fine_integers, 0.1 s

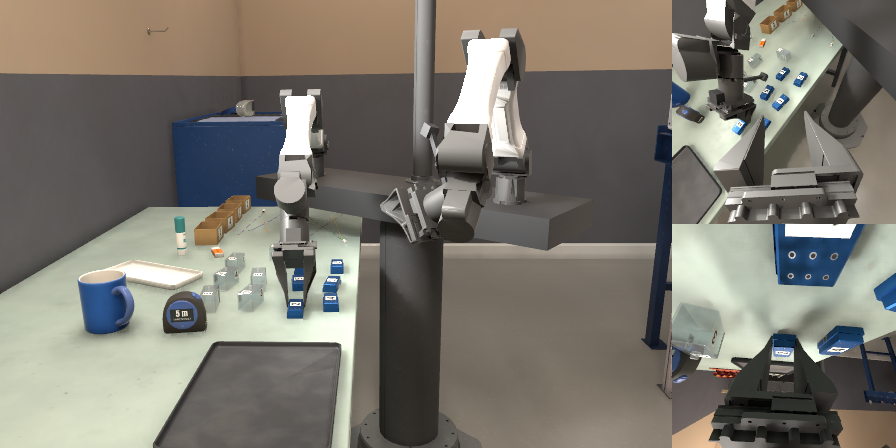R 525 98 15, 44 42 -80, -69 73 0, 29. L 393 237 198, -12 -84 -53, -98 20 -9, 54. Camera 1265 873 428, -72 -65 -24, -67 74 -2
52536,9839,1493,-9312,23410,3196,2895,39335,23712,19838,13869,-17889,8721,5400

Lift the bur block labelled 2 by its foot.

51320,9908,3776,-9722,23326,3514,1895,39195,23669,19720,13869,-17858,8700,5400
